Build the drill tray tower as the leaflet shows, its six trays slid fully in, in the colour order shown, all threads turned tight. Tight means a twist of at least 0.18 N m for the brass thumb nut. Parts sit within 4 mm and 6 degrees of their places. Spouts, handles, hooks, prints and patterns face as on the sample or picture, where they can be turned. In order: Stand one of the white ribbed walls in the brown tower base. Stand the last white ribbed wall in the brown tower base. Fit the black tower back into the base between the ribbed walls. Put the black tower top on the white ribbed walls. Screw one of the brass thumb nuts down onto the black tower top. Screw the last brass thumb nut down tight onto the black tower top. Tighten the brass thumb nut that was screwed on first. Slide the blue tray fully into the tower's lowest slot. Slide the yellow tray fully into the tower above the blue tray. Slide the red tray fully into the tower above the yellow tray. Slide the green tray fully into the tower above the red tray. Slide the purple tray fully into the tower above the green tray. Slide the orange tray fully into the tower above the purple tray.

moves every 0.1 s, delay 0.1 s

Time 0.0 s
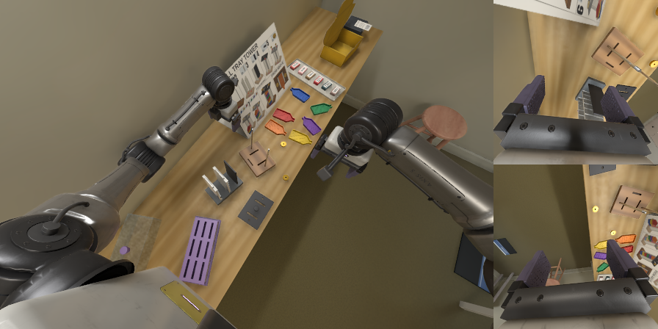C567 R563618305500600500417500556094e609572237 L483647360500600500583500444094e425629310

hold
R500497500 L500497500
R500490500e500491500 L500490500e500491500
R500481500e500482500 L500481500e500482500
R500475501e500476500 L500475501e500476500
R500475500e500476500 L500475500e500477501
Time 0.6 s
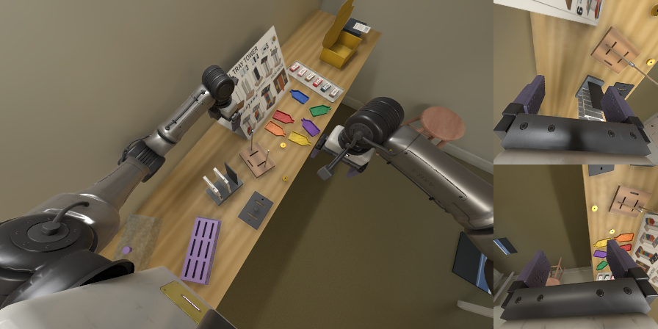C567 R561619299500600500418500557094e607574231 L482649355500600500582500443094e423631306

R500477500e500477500 L500478500e500478501
R500483500e500481500 L500484500e499480499
Re500489500 L500492500e500488498
hold
hold
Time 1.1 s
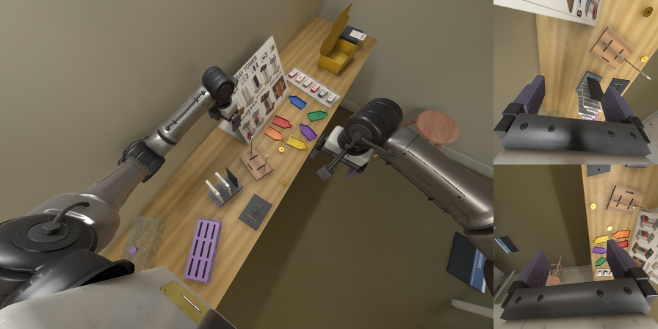C567 R559623303500600500417500556094e605576235 L480652359500600500582500443094e421634309

hold
hold
L504506490499499495500e492503495
L510513480499499490500e484506489
L515521469498498485500e476508483
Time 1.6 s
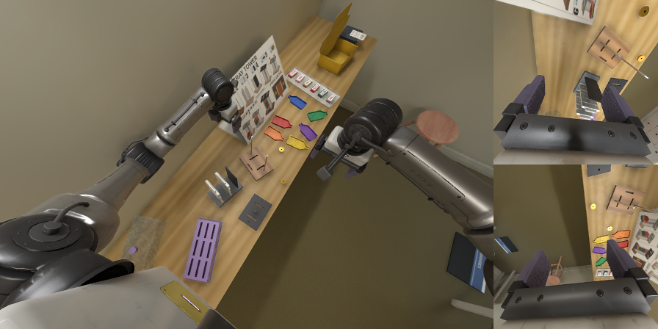C567 R559622303500600500417500556094e605576235 L481654355507600499583494444094e418635307

L518524463497497482500e478515475
L499499501500500500500
hold
hold
hold
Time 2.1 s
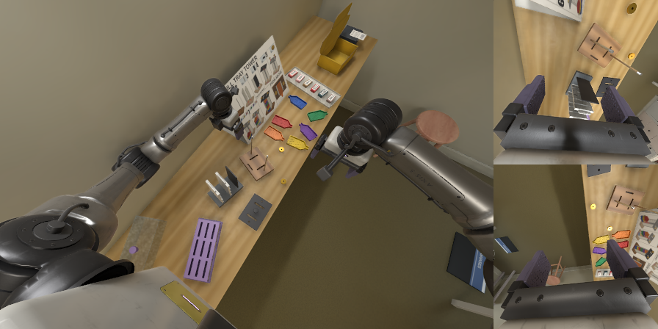C567 R559622303500600500417500556094e605576235 L483656352512599499583490444094e416636306

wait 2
L501501499
L504503496499500498500
L508506490499501495500
L513510483498502491500
L518513476496502487500
L523514470495502484500e497516477
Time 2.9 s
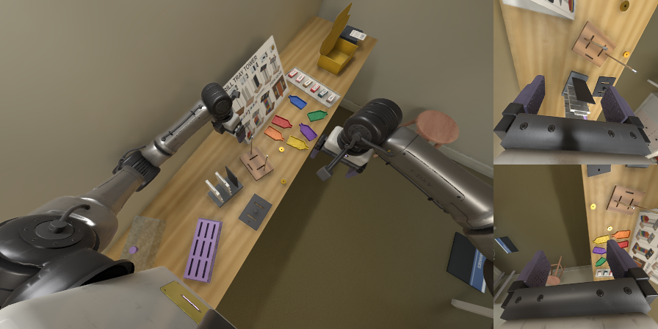C567 R559622303500600500417500556094e605576235 L487659347521598496580481443094e416640300

L525513464494501481500e495518472
L526511458493500478500e494520465
L526508454492498475500e493522458
L525502453491496473500e492521453
L522497453490493472500e491520448
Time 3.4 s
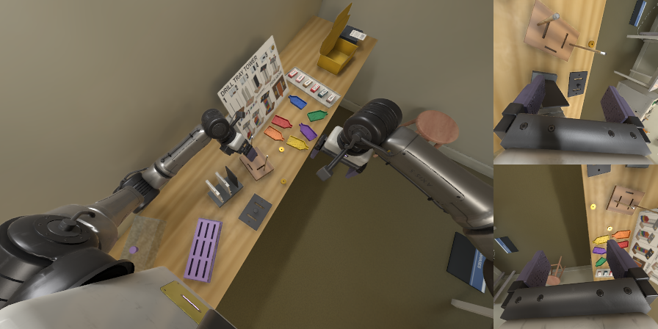C567 R559622303500600500417500556094e605576235 L500665326556582485566446448094e413650281

L517491455489490472500e490517444
L511485458488487471500e489514440
L504480464488484472500e488509437
L497477471487481473500e488504436
L490475478487479474500e488499436
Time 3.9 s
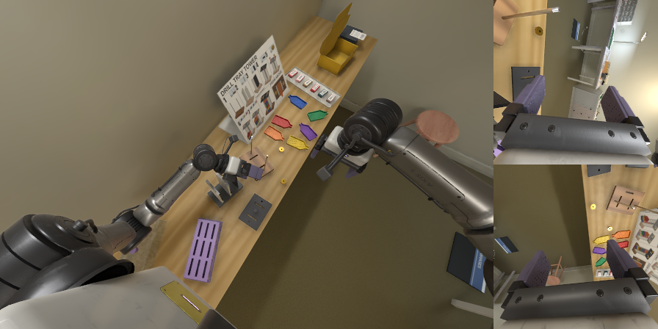C567 R559622303500600500417500556094e605576235 L506657305590541490538411475094e407656250

L482475485488478476500e488494436
L475476490488476479500e489490438
L471478495489476482500e490486441
L467480497490476484500e491484445
L465483500491477487500e492481450
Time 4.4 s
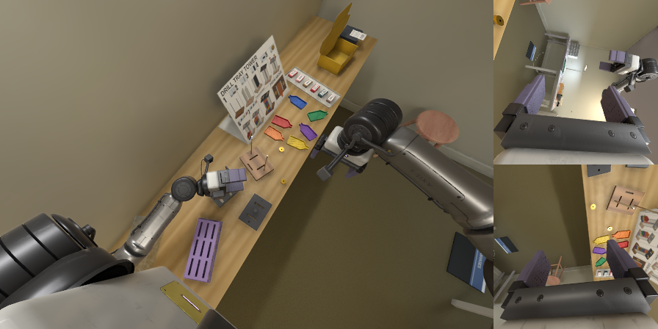C567 R559622303500600500417500556094e605576235 L495645299597506525505400505094e401651219

L464486500491478489500e494481456
L466488501492480491500e495481462
L470491501494483493500e497483468
L475493500495486495500e498485475
L480495500496489496500e499488480
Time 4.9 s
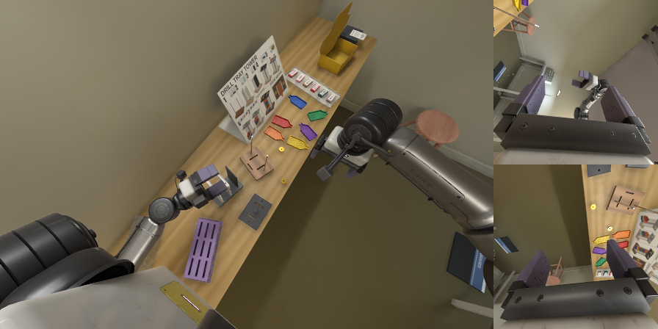C567 R559622303500600500417500556094e605576236 L477639299582496557484403517094e398641201

L486496500498493498500e500492487
L493498500499496499500e500496493
Le500499498
L500500500
hold
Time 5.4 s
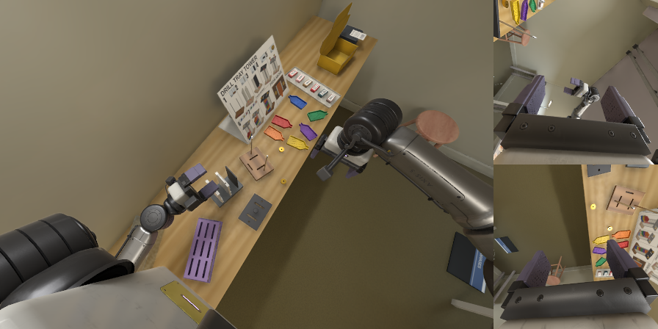C567 R559622303500600500417500556094e605576235 L472637299576496565479404518094e398639197

hold
B500500502
B501500509
B503500521
B505500534
B507500546
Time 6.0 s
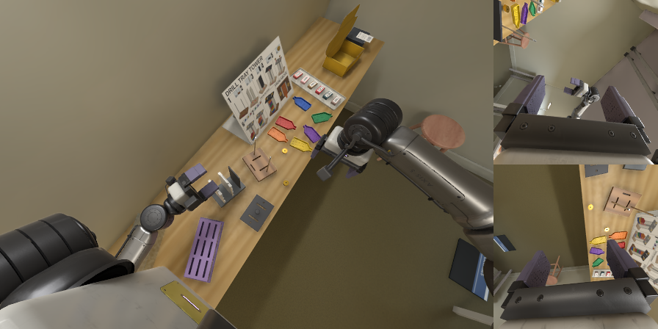C567 R557621310500600500415500553094e605574244 L470636302574496568479404517094e399638198

B509499557
B510499566
B511499572
B512498577
B512497580
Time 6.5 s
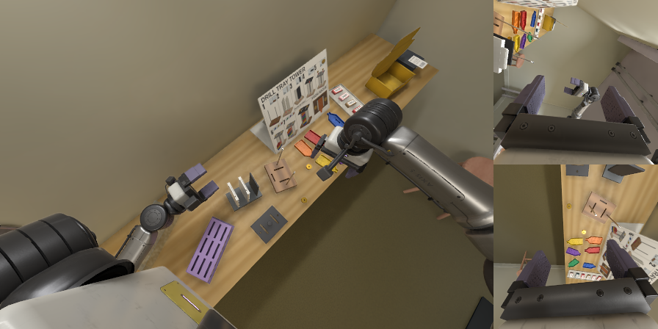C567 R552625305500600500414500551094e602579241 L466640296572496569479404517094e398642189

B512496581
R499500500 B512496579
B511496574
B509495568
B508495560
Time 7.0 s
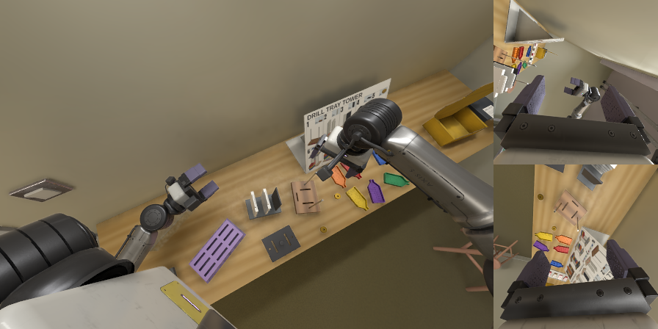C567 R553622308500600500415500553094e602576242 L466637300573496568479404517094e397639195

B507496551
B505497540
B503498527
B501499514
hold
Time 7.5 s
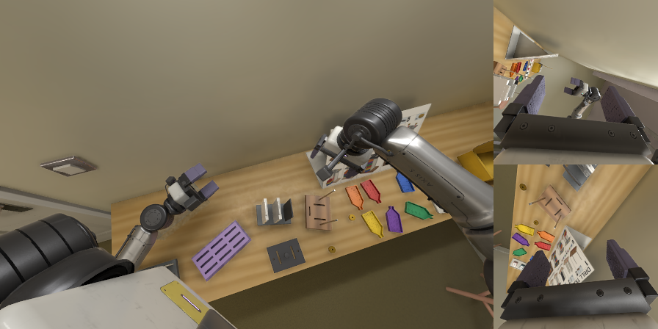C568 R562626300500600500417500555094e609580234 L475641295575496566479404518094e403643192

hold
hold
hold
R499501499500501500500
R495507496500504500500
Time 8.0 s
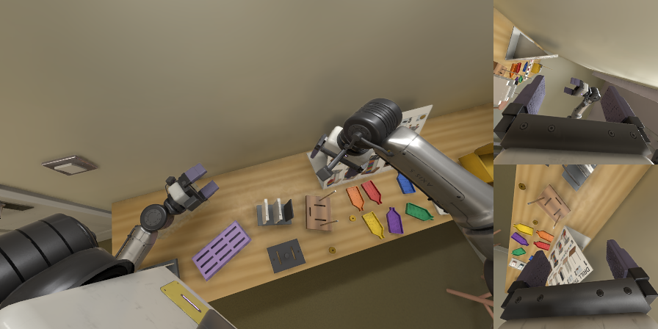C568 R562626300500600500417500556094e609580232 L476641295576496565479404518094e402643192

R490516492500509500500
R484526488500514500500
R480533484500519500500
R476536482500521500500
R475538481500522500500
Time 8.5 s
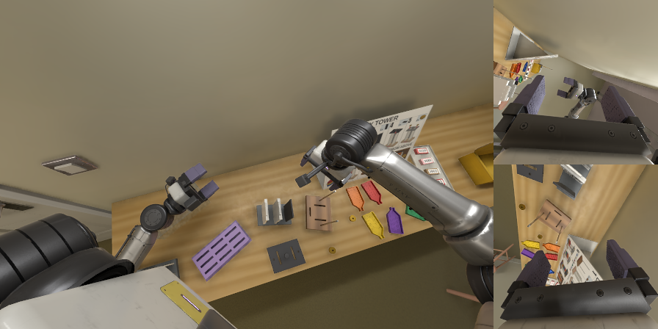C568 R554640293500600500435500576094e608588232 L476641295576496565479404518094e402643192

R475539481500523500500
R475539481500523500500
R475539480500522500500
R475538481500522500500
R477536481500522500500
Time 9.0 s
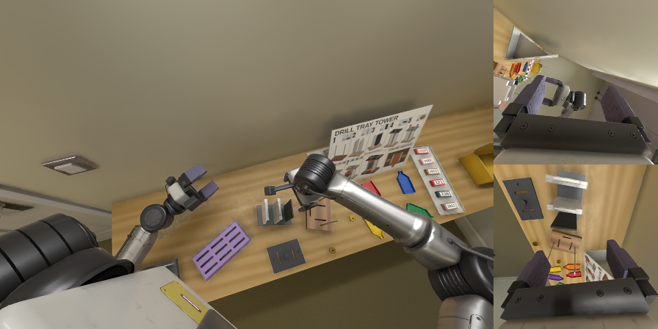C568 R541660283501600500470500595094e603604231 L476641295576496565479404518094e402643192

R479533484500520500500
R483526487500515500500
R488518491500511500500
R495509496
R498503499500502500500
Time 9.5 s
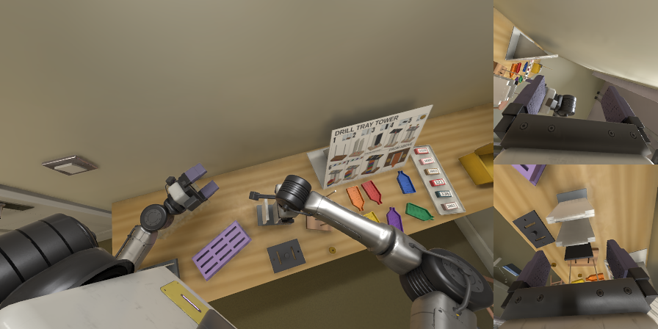C568 R533672277500600500495500600094e599614230 L476641295576496565479404518094e402643192

R500500500
hold
R501501500
R501509500
R500519500500499501500
R500525500
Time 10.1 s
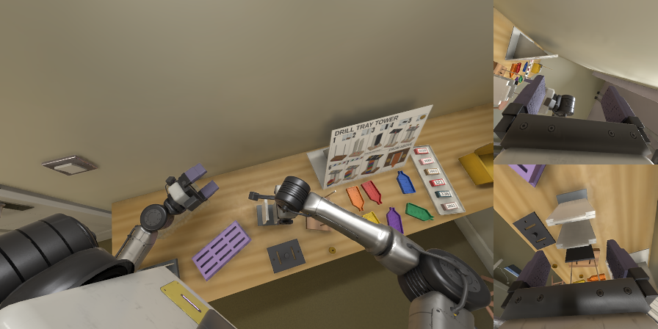C568 R534675277501600500495500600094e598615229 L476641295576496565479404518094e402643192

R500526500
R500524500501500500500
R500521500501500500460
R500513500500500500460
R500506500500500500460
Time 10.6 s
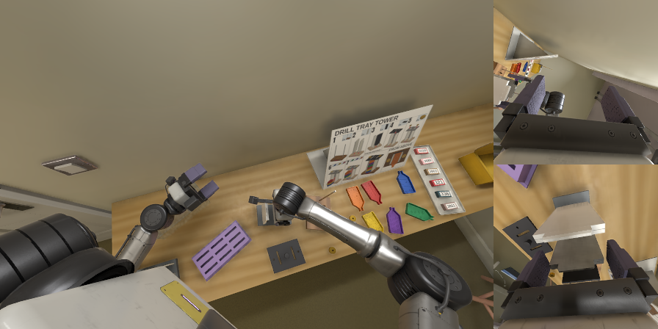C568 R534687277500600500494500600094e595620227 L476641295575496565479404518094e402643192

hold
hold
R500500500500500500460
R500500500500500500460
R500500500500500500490
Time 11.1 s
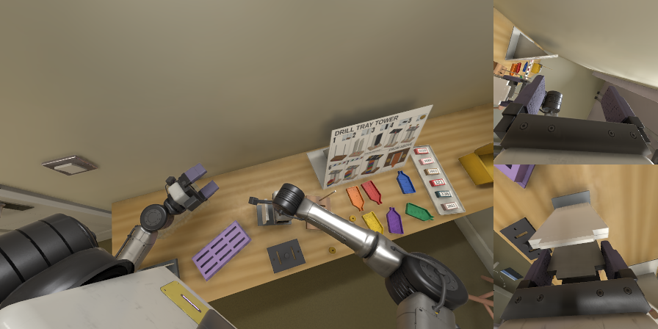C568 R533687277500600500494500600077e595621227 L476641295576496565479404518094e402643192

R500500500500500500490
R500500500500500500490
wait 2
R500488500
R501476500
R502462501500501500500
R502453501500502500500
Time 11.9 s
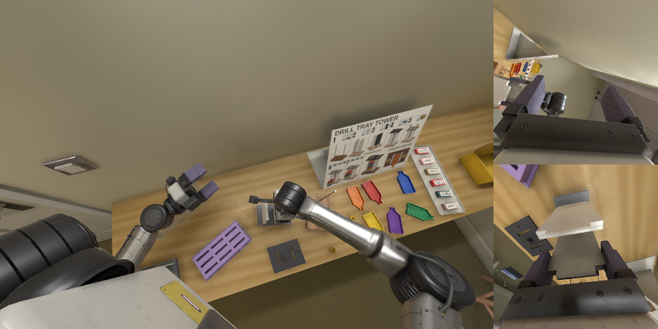C568 R534679277500600500495500600076e598617228 L476641295576496565479404518094e402643192

R502447501500503500500
R504447501500504500500
R508448501499507500500
R513451503499512500500
R523462505500523500500
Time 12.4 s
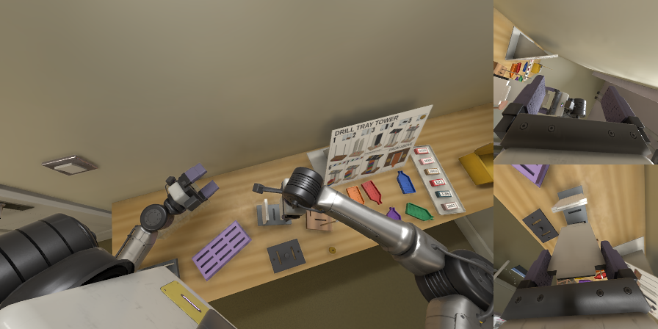C568 R537652278500600500506500600076e604604230 L476641295576496565479404518094e402643192

R533475506500533500500
R540491507500538500500
R541502508500540500500
R541514508500540500500
R541522507500540500500
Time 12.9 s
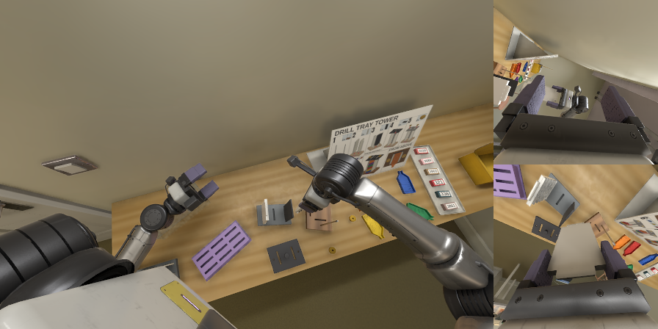C568 R556648281499600500566500575076e611603220 L476641295576496565479404518094e402643192

R540530507500539500500
R538535507500537499500
R537538507500536499500
R535539506500534500500
R531540505501529500500
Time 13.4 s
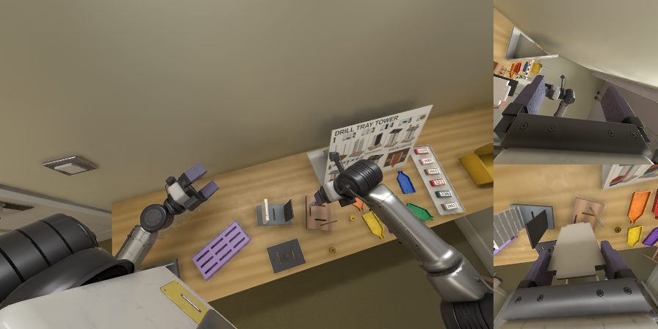C568 R576666285500600500598500517076e612611212 L476641295576496565479404518094e402643192

R525539505501524500500
R516533504501516500500
R509525502500509500500
R503513501500504499500
hold
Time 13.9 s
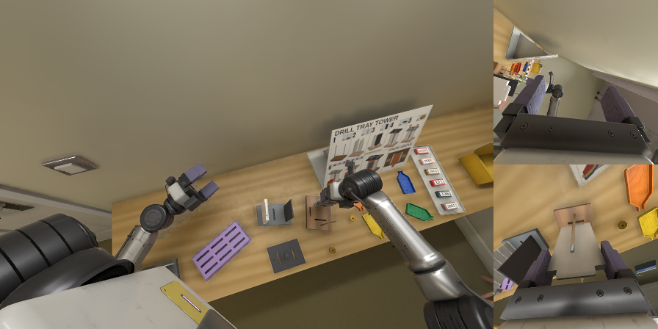C568 R584681286500600500600500490076e609618210 L476641295575496565479404518094e402643192

hold
R500500500
R500501500
R500506500
R500510500500499500500
R499511500
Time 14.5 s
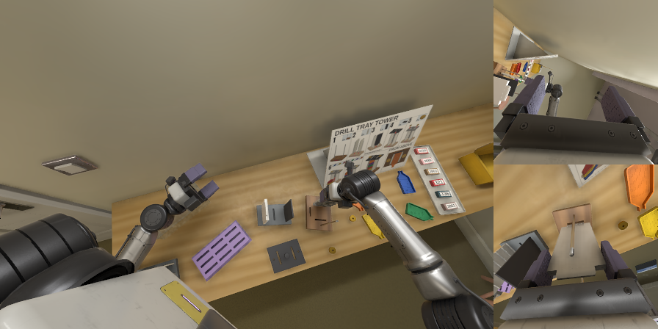C568 R584682286500600500600500490076e608619210 L476641295576496565479404518094e402643192

R499510500
R500509500
R500508500
R500504500
hold
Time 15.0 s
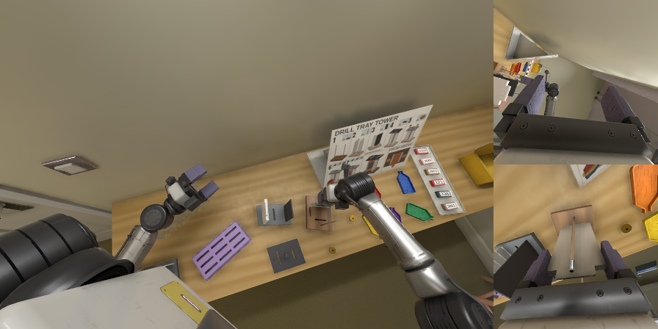C568 R584687286500600500600500491076e607620211 L476641295576496565479404518094e402643192

hold
R500502499500500500515
hold
hold
hold
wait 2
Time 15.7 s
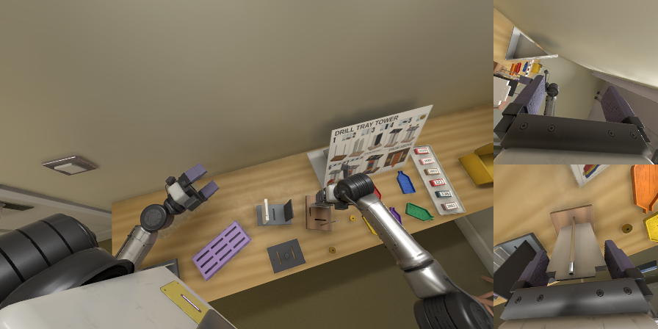C568 R584688286500600500600500491091e607620210 L476641295576496565479404518094e402643192

R501493501
R501482501
R498471500500502500500
R492466498500506500500
R478470496500514500500
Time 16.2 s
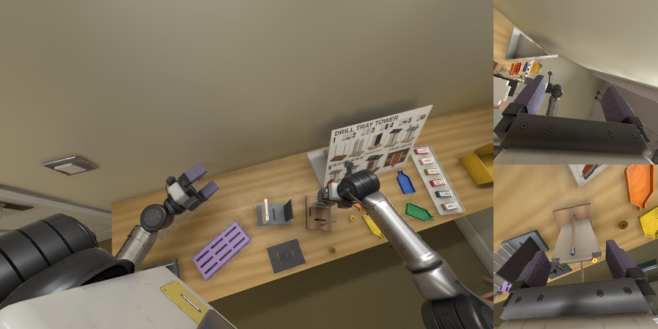C568 R583677286500600501599500487091e609617210 L476641295576496565479404518094e402643192

R461481494500524501500
R449493493500532501500
R445498492500535500500
R445499492499536500500
R445500491499536500500
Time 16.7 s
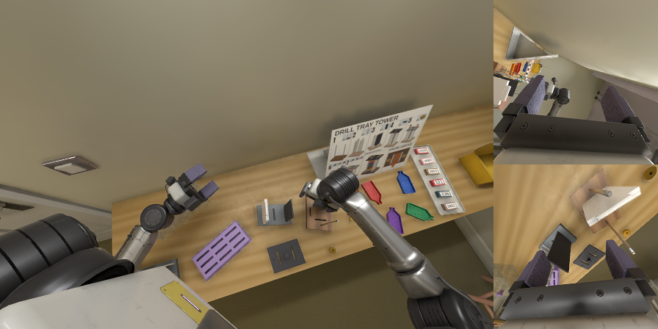C568 R559672282500600501579500438091e602624213 L476641295575496565479404518094e402643192

R445501491500536500500
R445500491500536500500
R447500492500536500500e469520513
R449500493500534500500e477507518
R457500494500528500500e482501518
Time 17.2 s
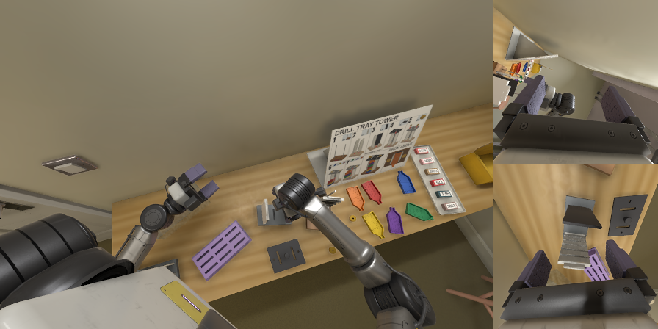C568 R531672278501600500527500404091e587635220 L476641295575496565479404518094e403643192

R469499495500521500500e484504512
R481500496500514501500
R491500498
hold
R501500501
